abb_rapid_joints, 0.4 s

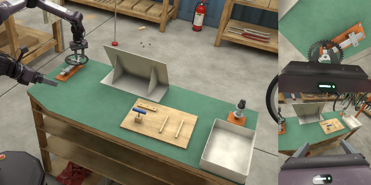R joints 7 80 26 140 -68 3 -85, 453 -210 1260, 66 45 -60, 67 -72 20, 110. L joints 98 68 -122 76 -66 8 -146, 470 506 937, 1 1 -100, -90 -43 -1, 34. Torso joints 826. Base. Camera 766 -1221 1992, 6 79 -61, 100 -2 7
T_ROB_R: MoveAbsJ [7.3,79.8,26.0,139.7,-67.8,3.3,-85.5], vmax, fine, tool0;
T_ROB_R: g_MoveTo 110.0;
T_ROB_L: MoveAbsJ [97.6,68.3,-121.9,76.1,-65.5,8.0,-145.8], vmax, fine, tool0;
T_ROB_L: g_MoveTo 33.6;
Set_torso [825.7];
Set_base [0.0,0.0,0.0];

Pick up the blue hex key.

T_ROB_R: MoveAbsJ [7.3,80.0,25.7,139.5,-67.4,3.3,-85.6], vmax, fine, tool0;
T_ROB_L: MoveAbsJ [101.7,77.8,-111.7,93.7,-68.8,-6.6,-97.8], vmax, fine, tool0;
